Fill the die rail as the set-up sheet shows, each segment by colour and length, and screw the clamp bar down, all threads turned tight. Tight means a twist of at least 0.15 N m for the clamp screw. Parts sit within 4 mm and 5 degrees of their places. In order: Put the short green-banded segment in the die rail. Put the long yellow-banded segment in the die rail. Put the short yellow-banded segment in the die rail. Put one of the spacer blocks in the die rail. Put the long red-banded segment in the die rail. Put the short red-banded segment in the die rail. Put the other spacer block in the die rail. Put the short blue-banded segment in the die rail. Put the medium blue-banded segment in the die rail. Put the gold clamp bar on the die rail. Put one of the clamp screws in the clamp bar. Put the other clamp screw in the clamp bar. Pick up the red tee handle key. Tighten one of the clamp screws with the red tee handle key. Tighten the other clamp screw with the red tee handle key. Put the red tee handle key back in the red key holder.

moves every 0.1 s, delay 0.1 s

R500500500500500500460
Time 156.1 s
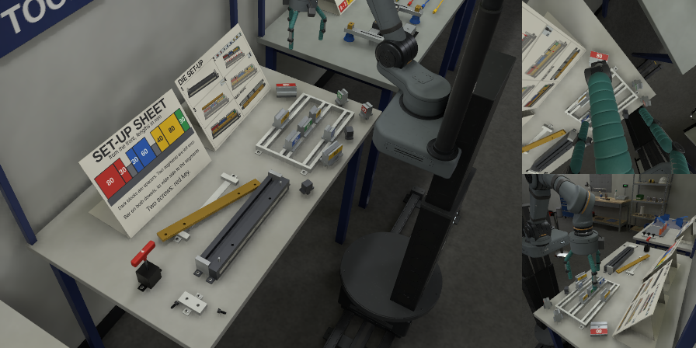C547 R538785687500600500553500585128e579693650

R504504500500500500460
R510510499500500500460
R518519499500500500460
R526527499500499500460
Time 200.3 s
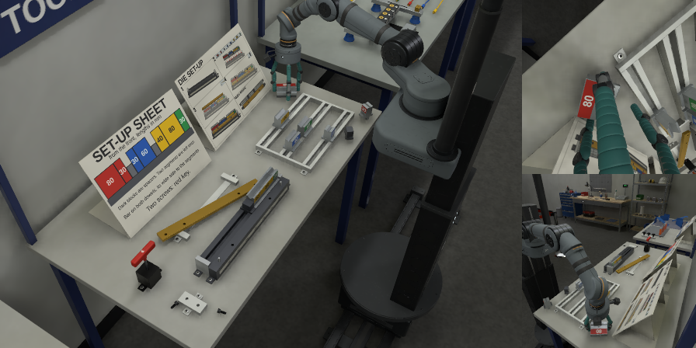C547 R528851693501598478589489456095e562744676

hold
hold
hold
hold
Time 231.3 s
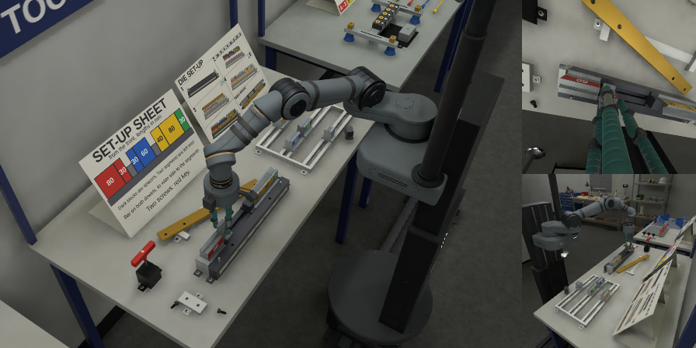C547 R473832511500600501454499589036e519734539

R498509500
R500507499
R499507499500500501500
R498505498
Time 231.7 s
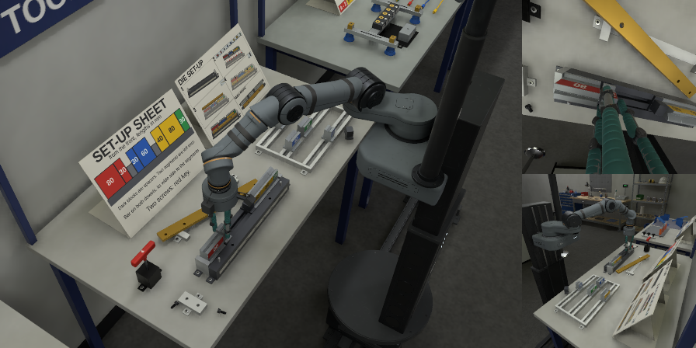C547 R472836510501600501454500589036e517737538

R497502497
R497500497
hold
hold
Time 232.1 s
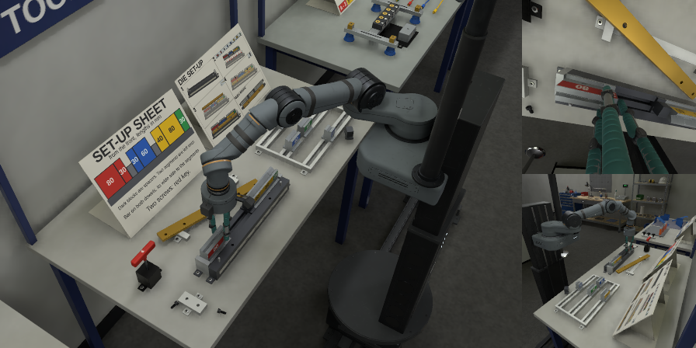C547 R471837510501600501454500589035e516739537

R499499500500500500500
hold
hold
hold
R500499500
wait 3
R500499500500500500511
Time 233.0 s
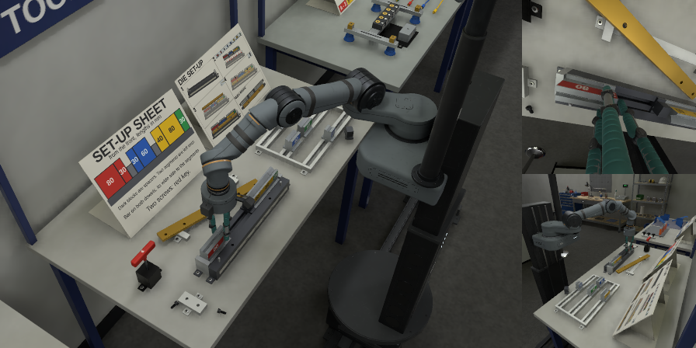C547 R471837510501600501454500589036e516739537

R500500500
hold
hold
hold
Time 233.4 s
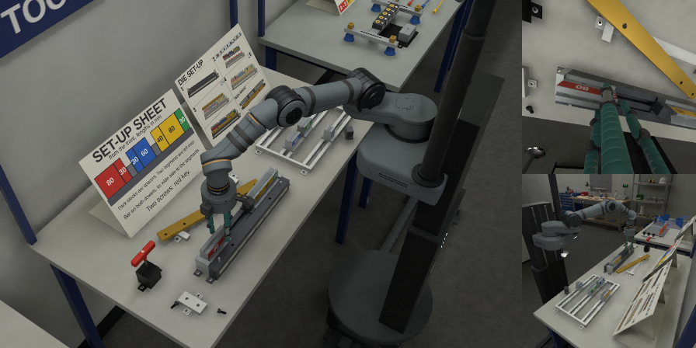C547 R471837510501600500454500589047e516739538

hold
R500491500
R499480500500500501506
R502469504500501501500
R507465511500502500500
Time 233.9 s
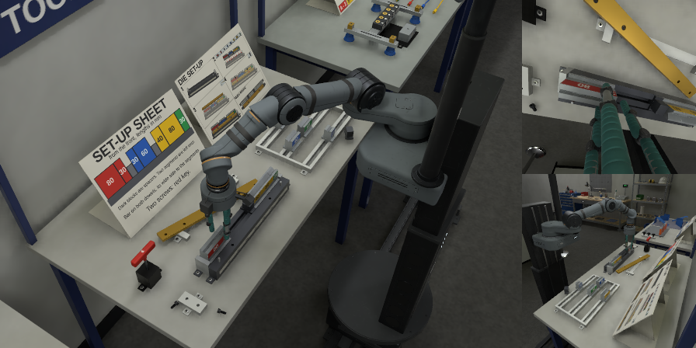C547 R471833509501600500454500589047e517736538

R516476527500505499500
R526491541500507499500
R531499549500508500500
R533502550500509499500
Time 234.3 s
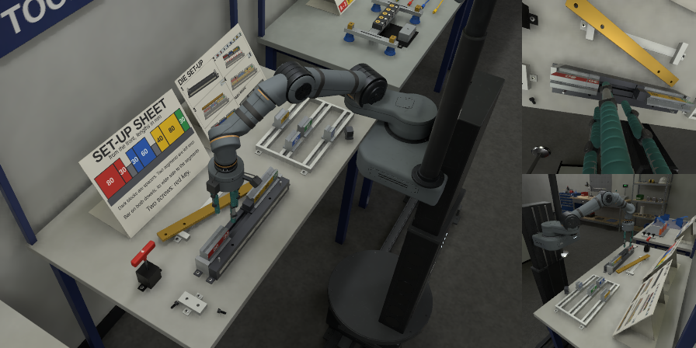C547 R478823520500600500460500592053e523724548

R533504550500509499500
R532505549501509499500
R532505549501509499500
R533505551500509499500
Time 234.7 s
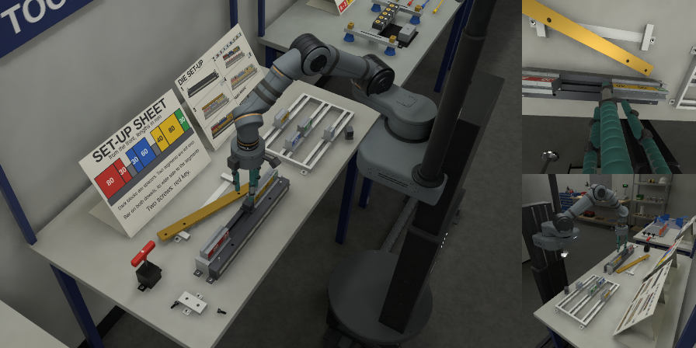C547 R492825542499600500473499596053e534714564

R533505551500509499500e522491534
R532504550500509498500
R532504550500509499500
R532505549500509499500
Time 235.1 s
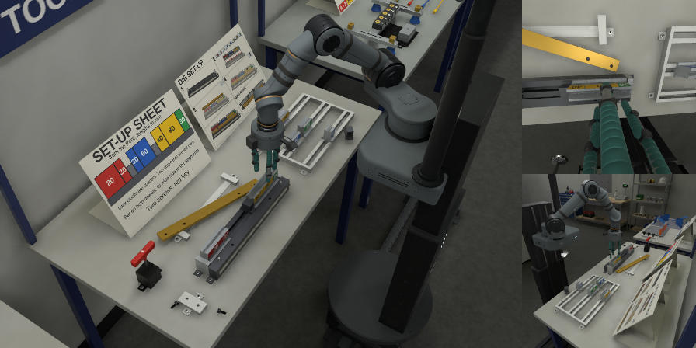C547 R507827565500600500486500599053e544709579

R533504550500509499500
R533504550500509499500
R532504550501509499500
R532505550501508499500
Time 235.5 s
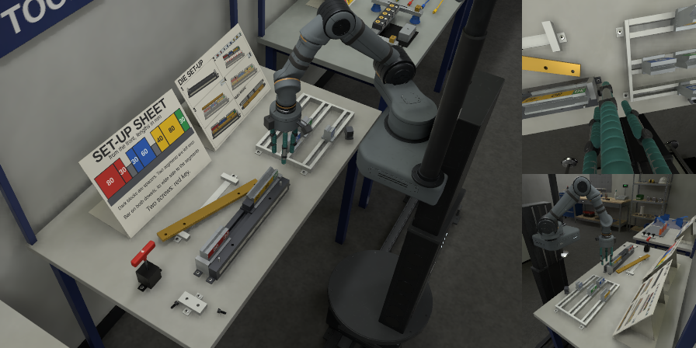C547 R522829587500600500500500600053e553705593

R533505549500508499500
R536505548500509500500
R540504544501509500500
R543504541501509499500e528499527
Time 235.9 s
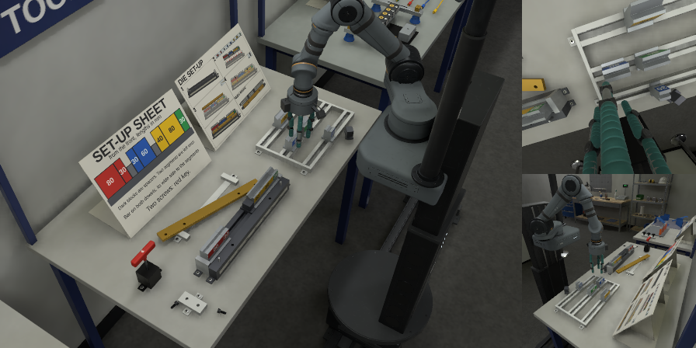C547 R537831608500600499513501599053e562704607

R546504537501509499500
R549504533500509500500
R551504528500508500500
R553504524501508499500e540501517
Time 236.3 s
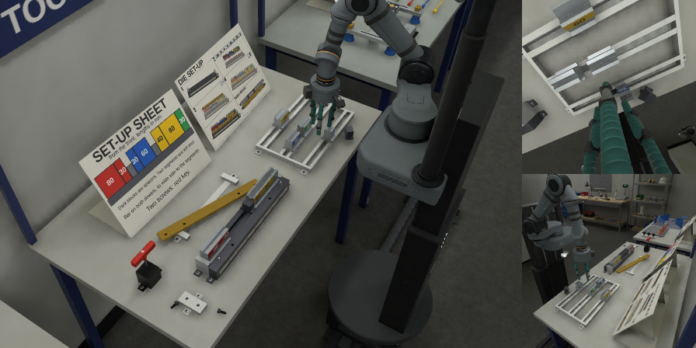C547 R557833625500600500527500596053e575703619

R550503518501507499500e541502511
R545502512500506500500
R532502508500505500500
R519502506
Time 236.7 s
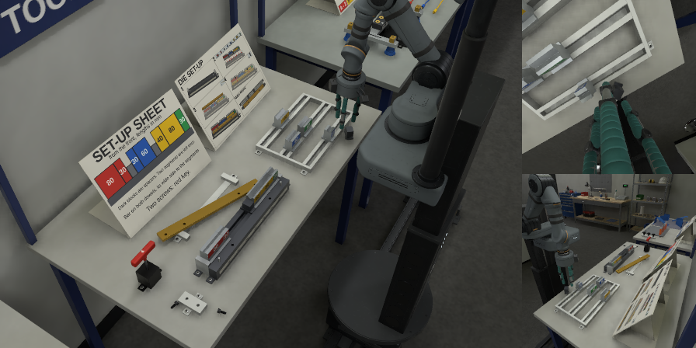C547 R580834633500600500537500593053e591703625

R509501503500501499500
hold
hold
hold
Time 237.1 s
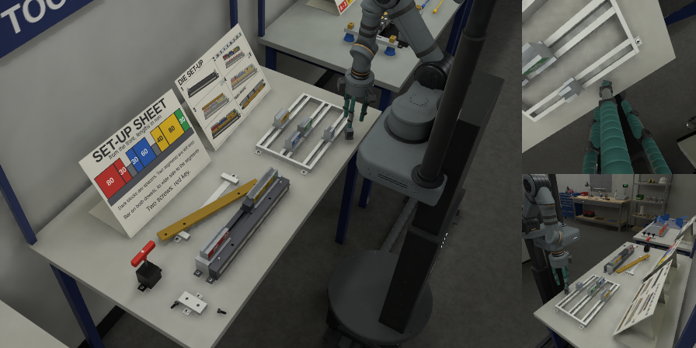C547 R585835634500600500540500592053e595703627

hold
R501510499
R502519498
R502522498
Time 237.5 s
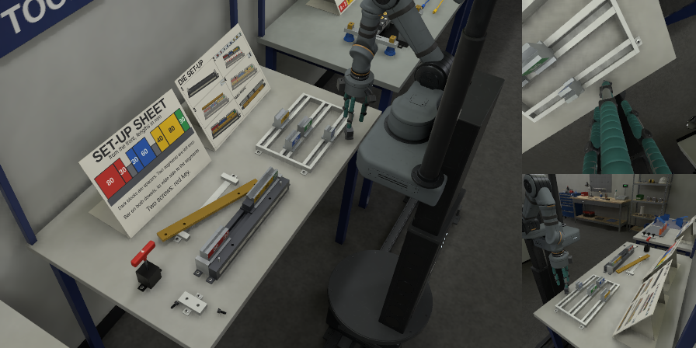C547 R585836634500600500540500592053e594704628

R501521499
R500519499
R500515499
R500508500
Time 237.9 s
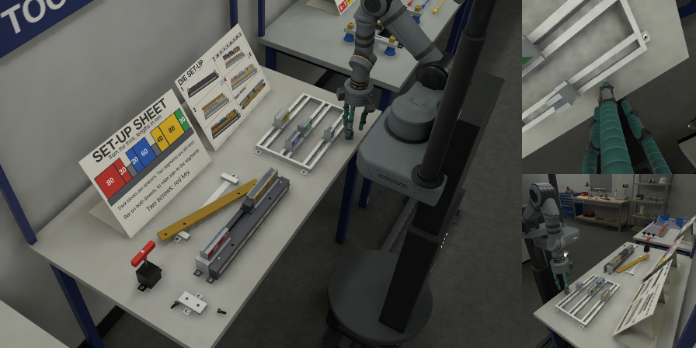C547 R586846633500600500540500592053e588713631

hold
R500500500
R500500500500500500472
hold
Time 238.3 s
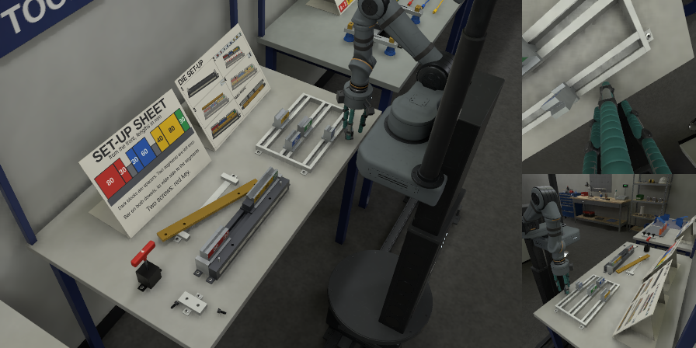C547 R586848633500600500540500592053e587715632

hold
hold
hold
hold
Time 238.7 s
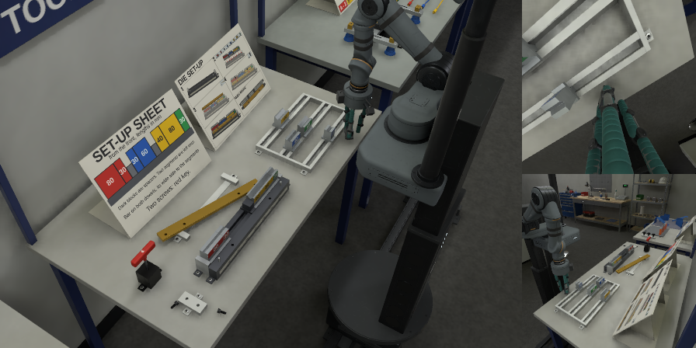C547 R586848633500600500540500592037e587715632

hold
hold
hold
hold
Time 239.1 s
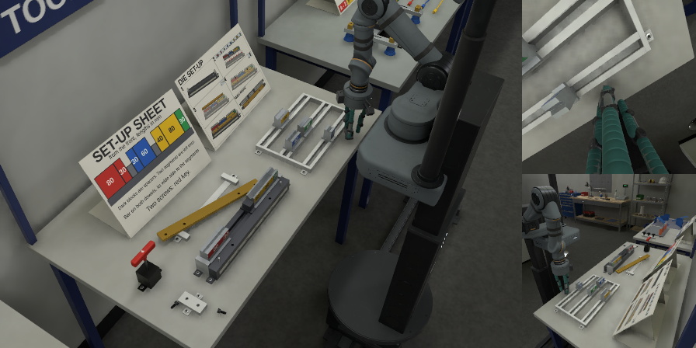C547 R585848633500600500540500592036e587715632

R500489500
R500477500
R500462500e527467483
R498451499e537461473
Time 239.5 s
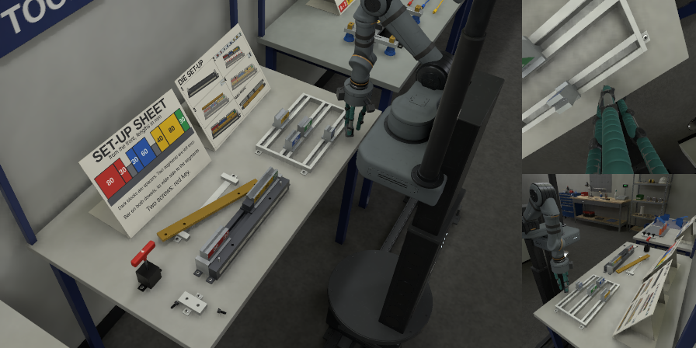C547 R585843634500600500540500592035e590710630

R488449497500498500500e530464473
R474457494500496500500
R455476491500494500500
R442492488500492500500
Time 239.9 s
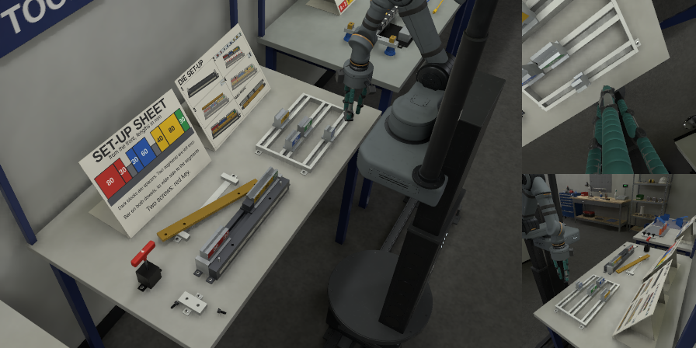C547 R580822632500600500537500593035e602695619

R440499482499491500500
R443500476499491501500
R447500468500490501500
R453500460500489501500
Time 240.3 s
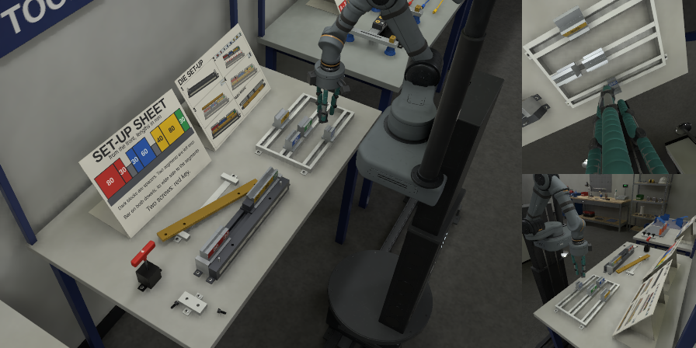C547 R555821625501600500525500597035e585697615

R458499453500489501500
R463499450500490501500e475506473
R466500448500490501500e478509471
R467500448499490501500
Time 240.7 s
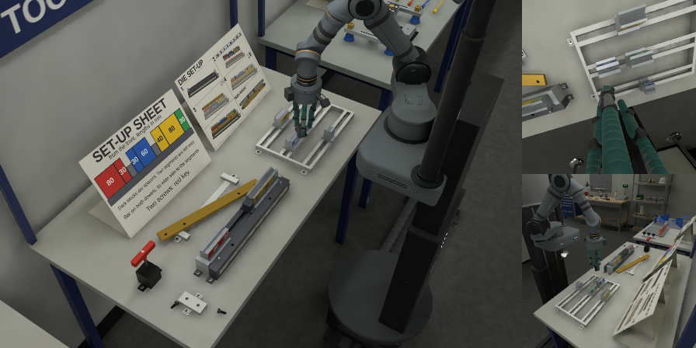C547 R536821605501600501509499600035e571700605

R467499448499490501500
R466500448499489501500
R465500448499489501500
R466500448499490501500
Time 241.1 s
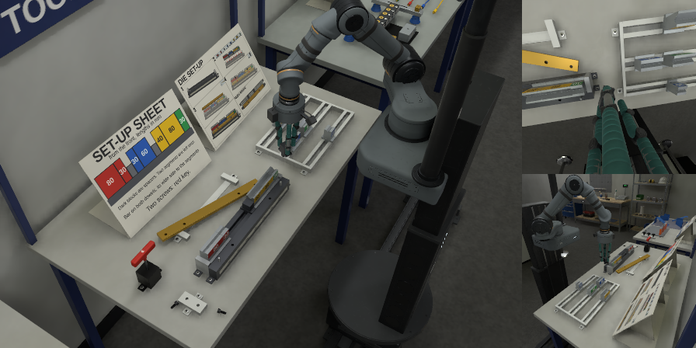C547 R521821582501600500492500600035e560704592

R467499448500490501500
R466500449500490501500
R466500449499490501500
R466500449499490501500
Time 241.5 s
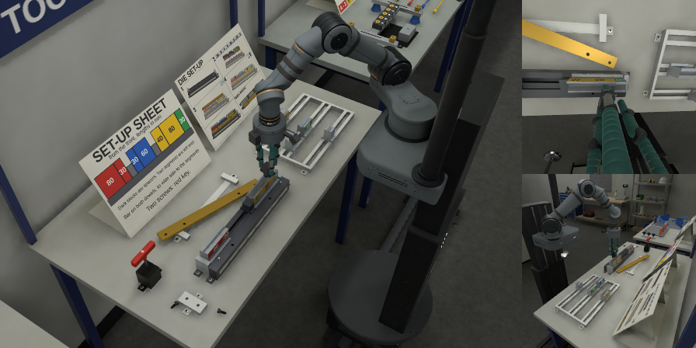C547 R505821559501600501477500597035e547710578

R466499449500489501500
R467501449500490501500
R468505450500491501500e475525464
R470511454499492501500
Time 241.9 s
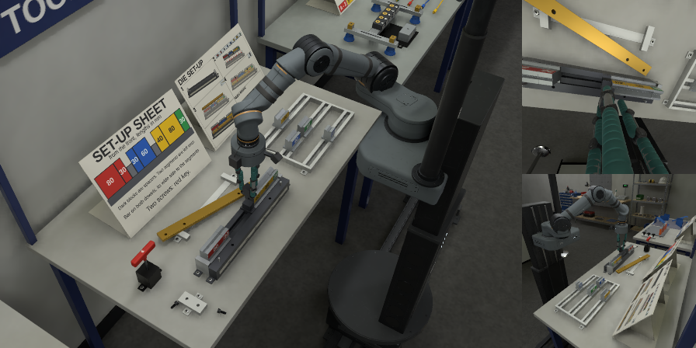C547 R490821537502600501462500592035e533718562

R475518463499494502500
R481523472499497502500
R488522482
R493516491
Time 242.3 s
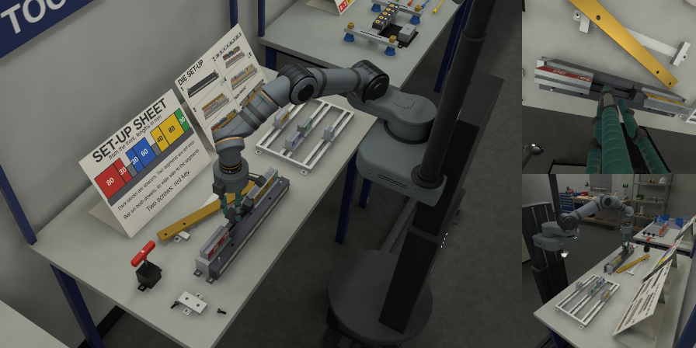C547 R479829519502600501454500589035e523731548

R497508497
hold
hold
hold
